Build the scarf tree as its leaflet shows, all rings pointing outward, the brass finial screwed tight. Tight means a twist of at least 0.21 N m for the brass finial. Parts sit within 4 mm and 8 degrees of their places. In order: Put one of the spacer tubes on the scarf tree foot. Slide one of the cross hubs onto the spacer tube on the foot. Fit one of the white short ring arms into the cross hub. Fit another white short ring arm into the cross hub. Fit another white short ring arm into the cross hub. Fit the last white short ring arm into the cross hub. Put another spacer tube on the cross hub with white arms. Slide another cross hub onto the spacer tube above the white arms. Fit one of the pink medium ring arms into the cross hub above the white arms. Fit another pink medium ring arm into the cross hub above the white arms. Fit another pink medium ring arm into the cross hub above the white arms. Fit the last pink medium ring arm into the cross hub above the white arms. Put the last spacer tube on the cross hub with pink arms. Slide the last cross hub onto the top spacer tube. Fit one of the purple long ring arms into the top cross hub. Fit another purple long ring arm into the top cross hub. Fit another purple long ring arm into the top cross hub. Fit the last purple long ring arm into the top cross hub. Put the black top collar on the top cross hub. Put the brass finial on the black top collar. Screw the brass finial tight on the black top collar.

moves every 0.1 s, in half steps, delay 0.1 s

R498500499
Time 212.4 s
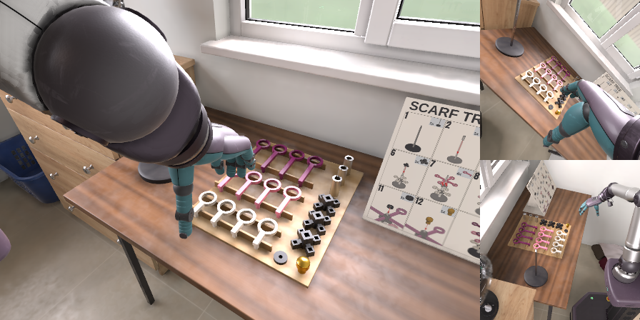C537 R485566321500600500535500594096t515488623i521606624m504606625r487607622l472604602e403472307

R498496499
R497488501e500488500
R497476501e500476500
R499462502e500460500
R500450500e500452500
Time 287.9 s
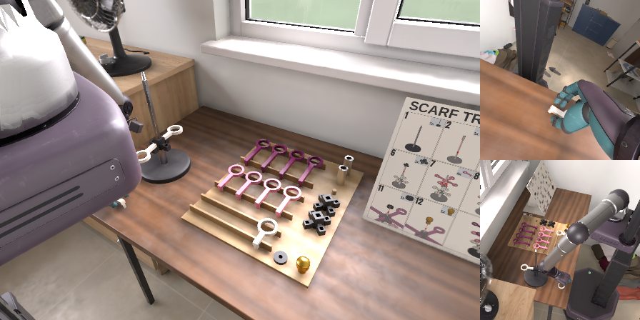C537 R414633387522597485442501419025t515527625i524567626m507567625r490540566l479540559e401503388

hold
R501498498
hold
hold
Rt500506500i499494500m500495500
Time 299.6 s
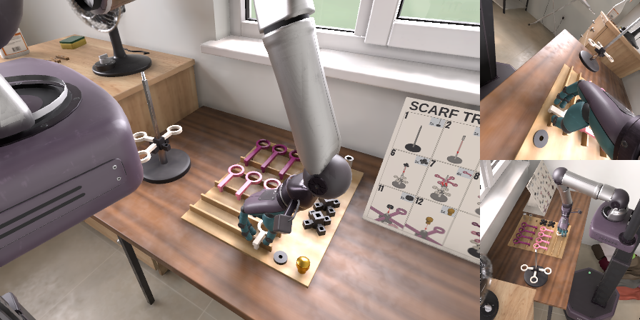C537 R504629352498600496416501554022t515528625i524565626m506566625r490540566l478540559e505499371

hold
R498500499
R498502499
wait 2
Rt500506500i499494500m500495500
hold
Ri500494499
Rt500508499i500493499m500495500
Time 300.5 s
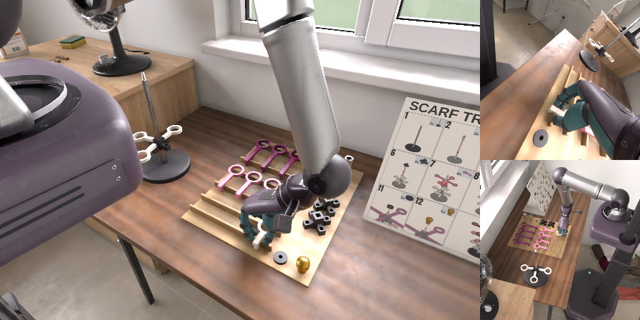C537 R504629352499600496416501554016t515530625i523560626m506561625r490540566l478540559e505499371

Rt500508499m500495500
Ri500496500m500495500
Rt500503499i499500500m500499500
Rt501508497i499498499m500498498r500500499
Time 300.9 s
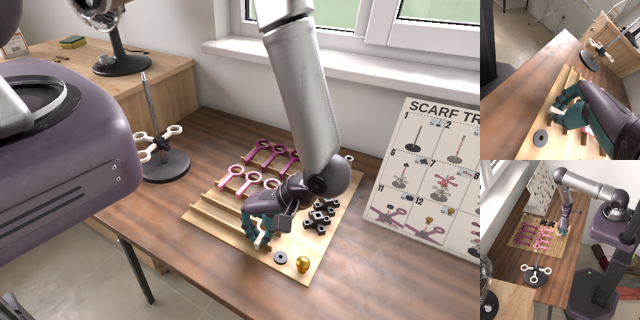C537 R504628352499600496416501554009t515533625i524556626m507557626r490540566l478540559e505498371

Rt501514495i499495498m499496497r500500497l501500498
Rt502517494i499493497m499494497
Rr500500497l501500497
R498500499t502515496r500500497
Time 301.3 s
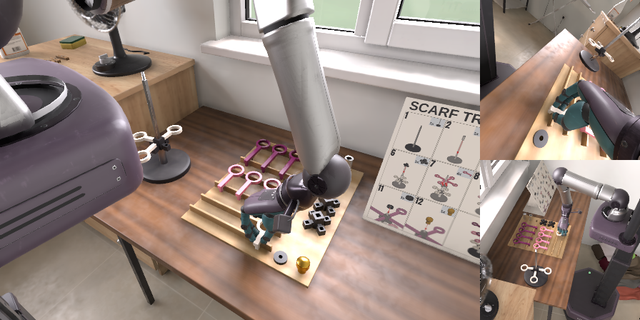C537 R504629352499600496416501554007t515535624i524556625m506558625r490540564l479540558e505499371

Rl501500498
Rr500500497l500500498
hold
Rr500501497l500500498
R498490499
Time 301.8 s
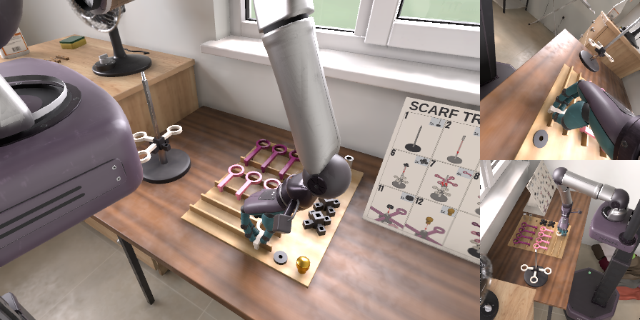C537 R504629352499600496416501554007t515535625i524557625m506558625r490540560l479540555e505499371

R498468499t501514495r500501497l500501498
R488450510499510497500
R472442528498524495500
R447448554497544492500m500493497r500501499l500501498
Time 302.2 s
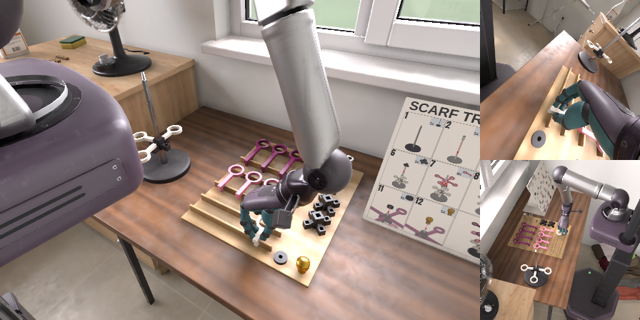C537 R504625352499600496416501554007t515535624i524557625m506558625r490541557l478540553e504495372

R423456579497560492500
R402462598497572492500
R388462607497574494500r499502499
R380462609497574496500e423436536
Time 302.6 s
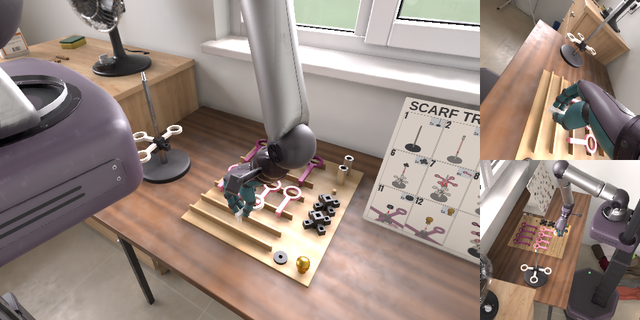C537 R493617364502600495437506577007t515535624i524557625m506558625r490542556l478541551e498482374

R379460608497572496500e402444546
R379462608499570497500e380450553
R381460607499570497500e362452550
R385462609501568498500e345452543
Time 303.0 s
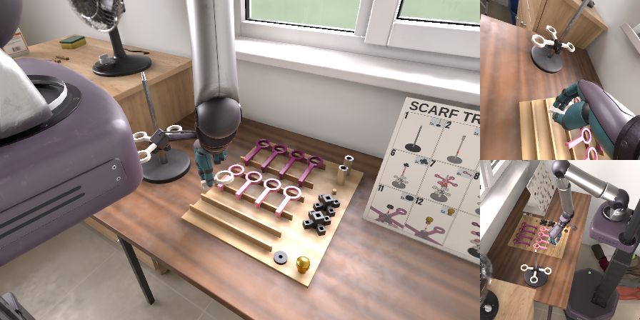C537 R473611383501600492474508596007t515535624i524557625m506558625r490543556l478542551e483472381

R389462614503570499500e332452532
R403464618504568500500e335458518
R422466624508564502500e348468507
R443480619512556502500e376490505
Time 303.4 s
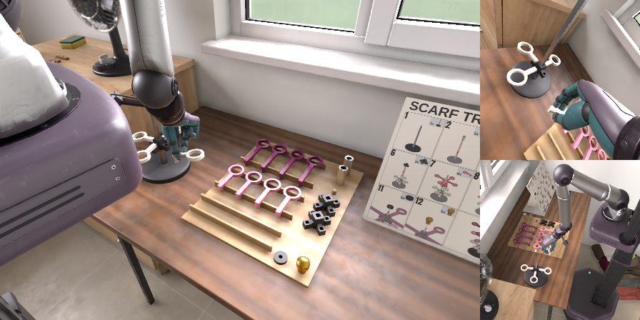C537 R454605402498600492514508599007t515535624i524557625m506558625r490543556l478542551e457464387

R459502605515542501500
R469524576512528499500
R475536548507514499500
R481532524
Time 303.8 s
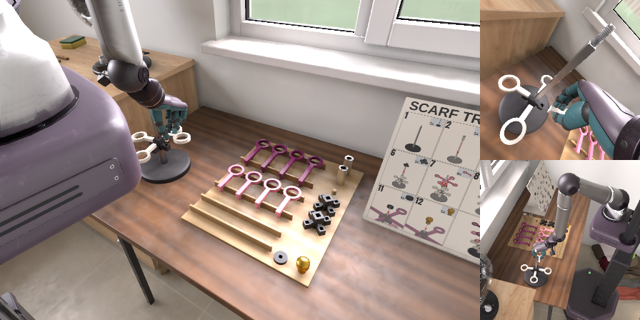C537 R446604421496600499540502591007t515535624i524557625m506558625r490543556l478542551e439464389

R489520508
hold
hold
hold
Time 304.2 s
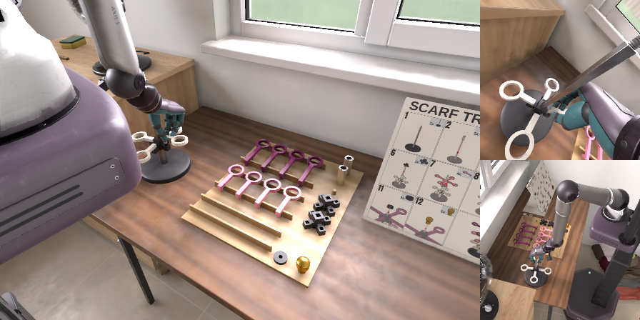C537 R443608425496600501543501590007t515535624i524557625m506558625r490543556l478542551e436469391

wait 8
R500496496
hold
hold
R501498498
hold
hold
R501500494504508500500
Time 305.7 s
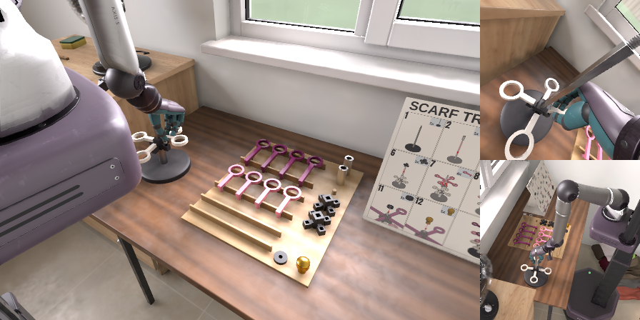C537 R443608425496600501542501591007t515535624i524557625m506558625r490543556l478542551e436469391

R502502492507516499500
R500504491
hold
R500504496
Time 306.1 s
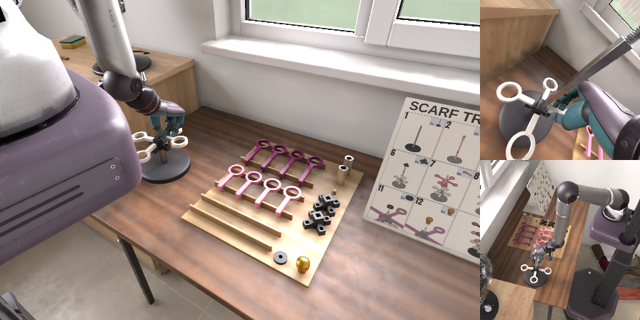C537 R444609424497600504548498588007t515535624i524557625m506558625r490543556l478542551e434470391

R501504498
R499508497
R499510497
R499514497
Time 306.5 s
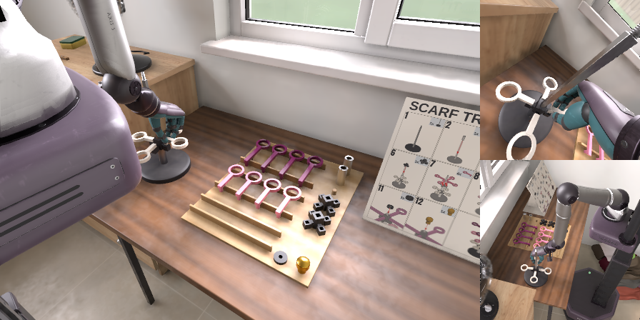C537 R444610424497600504549498587007t515535624i524557625m506558625r490543556l478542551e434471392

R501516498
R501516498
R501514498
R499510497
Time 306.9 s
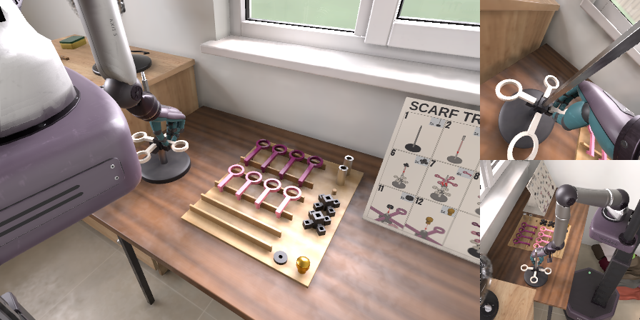C537 R444612424497600504549498587007t515535624i524557625m506558625r490543556l478542551e434474393

Ri498492497
hold
hold
R501498498t501507498i500496499m500496499
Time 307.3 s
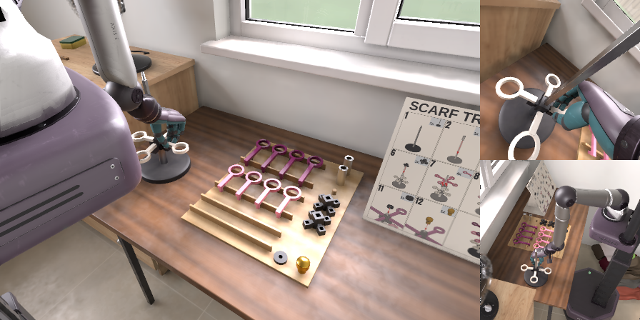C537 R444614424497600504549498587007t514535624i523556625m506558625r490543556l478542551e434475393

R501496498t501500500i501500500m500499500
Rt500498500i500502500m500502500
R499496497t500496500i500504500m500504500
R499496497t500491500i501511500m500511500r500499502l500499501
R502492496t500487500i500514500m500514500r501496504l501498505
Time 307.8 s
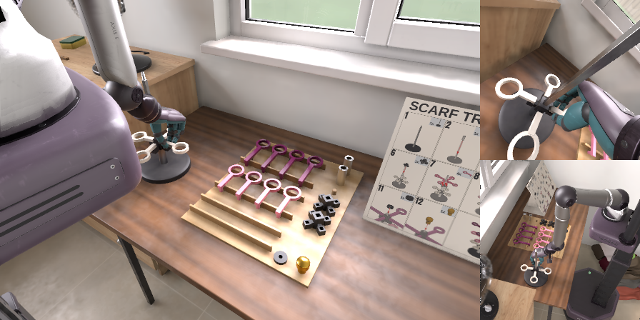C537 R444613424497600504549498587013t515531625i524559625m506560625r490543556l478542551e434475393

R505474494t500490500m500511500r500499505l500499504
R515454492t500495500r500499503l501498504
R549442485501506503500r500501505l501499504
R585446479502514505500l501499504
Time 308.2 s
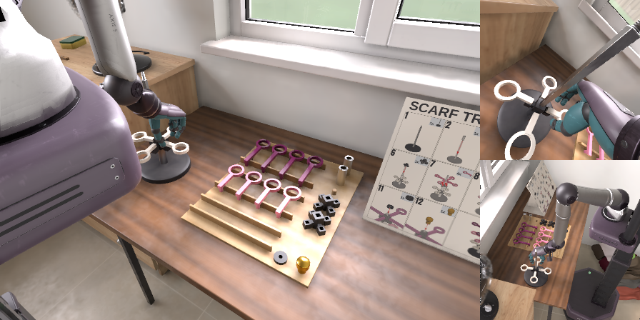C537 R445609424497600504549498587037t515520625i524572625m507573625r490541561l478539555e435471392

R629466472502524510500l500501503
R654488472503532515500r500500502l500500502
R669504470505538516500l500500501
R672510468507542517500r500499501
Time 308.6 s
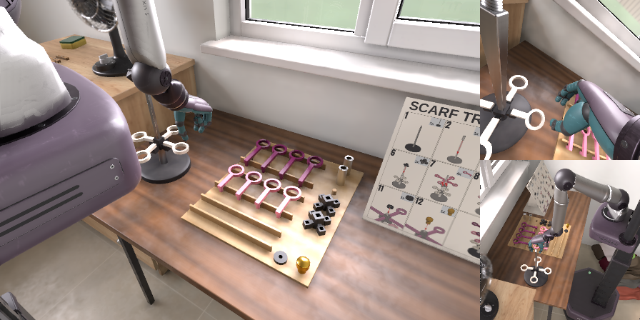C537 R466604420491599506561500580037t515520625i524572625m507573625r490541565l479539559e451465389

R671514465511546514500r500499501
R671516465511550513500
R669522461514556512500
R668524463517564511500
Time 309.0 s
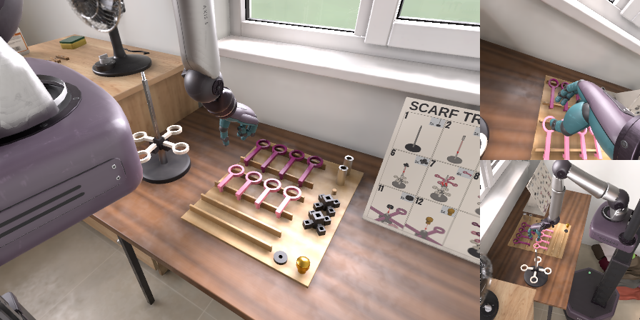C537 R495606415486598515580503560037t515520625i524572625m507573625r490540566l479539560e477468383

R665524459520570508500
R665522459522574505500
R665514459524572501500
R666504462527570500500e557536464
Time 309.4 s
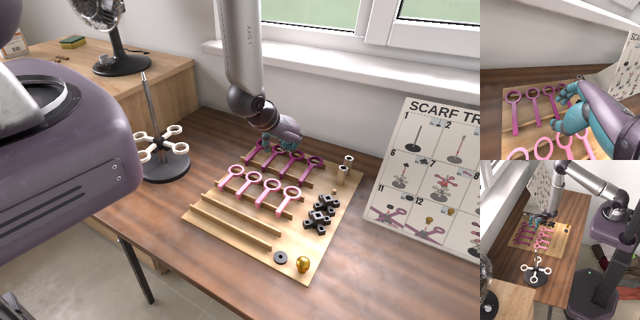C537 R523610409490594531597502524037t515520625i524572625m507573625r490540566l479539560e494474375

R665494464528568499500e550532465
R657492466527564496500
R636506472523554494500
R607528476516544495500
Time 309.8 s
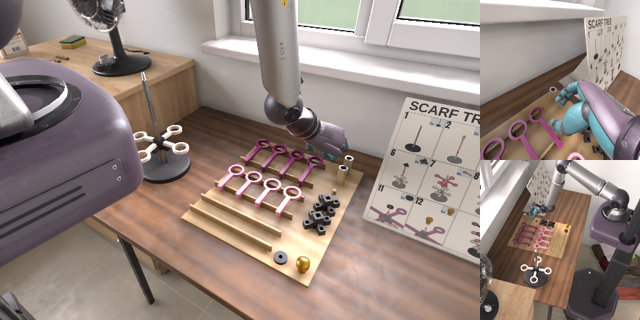C537 R551610404506588547599501486037t515520625i524572625m507573625r490540566l479539560e504480368

R568546486511528497500
R535550493
R511536497504506497500
R502518496501502498500
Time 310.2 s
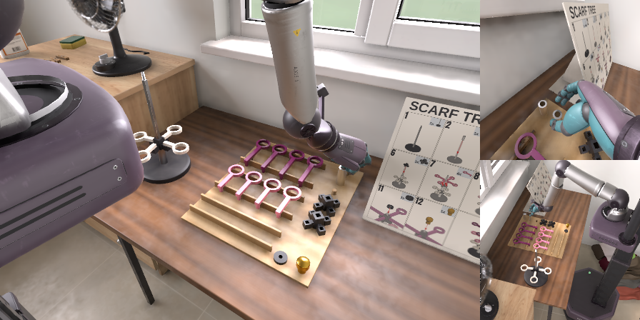C537 R563617402515585550595501470037t515520625i524572625m507573625r490540566l479539560e508489367

hold
R498498499
R498498499
hold
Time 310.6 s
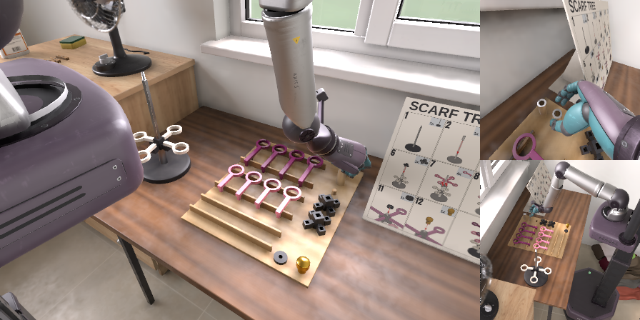C537 R563618402516585551595500470037t515520625i524572625m507573625r490540566l479539560e508492367

hold
R501516498
R500532500
R500544500
R500540500
